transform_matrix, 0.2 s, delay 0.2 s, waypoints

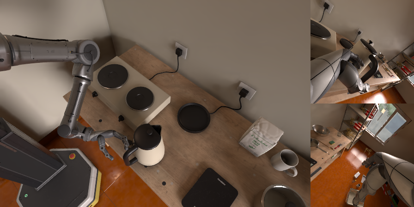R 672 56 1481, 0 0 -100, 100 0 0, 104, tips 9 -10 133, 25 112 135, 7 113 135, -11 113 131. L 410 404 939, 96 -15 -25, -14 -99 4, 59, tips 13 -13 134, 25 -88 135, 6 -88 135, -11 -89 131. Camera 723 327 1790, -37 37 -85, 73 69 -1
right matrix: 0.000 1.000 -0.003 0.672 1.000 0.000 -0.002 0.056 -0.002 -0.003 -1.000 1.481; gripper: 0.104; thumb: 0.009 -0.010 0.133; index: 0.025 0.112 0.135; middle: 0.007 0.113 0.135; ring: -0.011 0.113 0.131
left matrix: 0.249 -0.144 0.958 0.410 0.005 -0.989 -0.150 0.404 0.968 0.043 -0.246 0.939; gripper: 0.059; thumb: 0.013 -0.013 0.134; index: 0.025 -0.088 0.135; middle: 0.006 -0.088 0.135; ring: -0.011 -0.089 0.131

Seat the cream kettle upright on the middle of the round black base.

right matrix: 0.000 1.000 -0.002 0.672 1.000 0.000 -0.001 0.056 -0.001 -0.002 -1.000 1.481
left matrix: 0.249 -0.144 0.958 0.460 0.006 -0.989 -0.150 0.396 0.968 0.043 -0.246 0.929; thumb: 0.012 -0.013 0.134; index: 0.026 -0.088 0.135; middle: 0.006 -0.089 0.136
